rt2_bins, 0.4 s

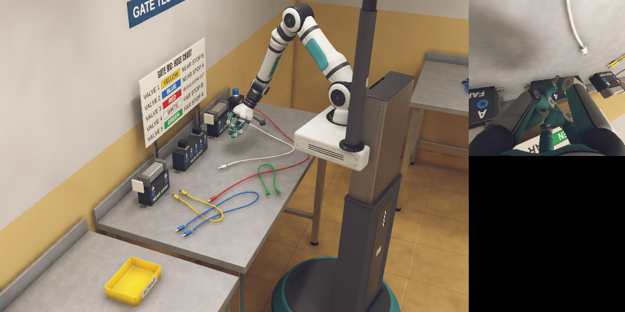R 591 41 951, 28 49 -82, 40 72 57, 19, tips 0 22 111, 14 -4 146, -16 -17 85, 3 -7 129, -14 -4 146. Base. Camera -714 1765 2131, 51 -69 -52, -80 -60 0

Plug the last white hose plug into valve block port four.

0 100 181 126 125 131 182 205 128 128 128 128 128 128 128 128 128 128 128 128 128 128 128 128 128 128
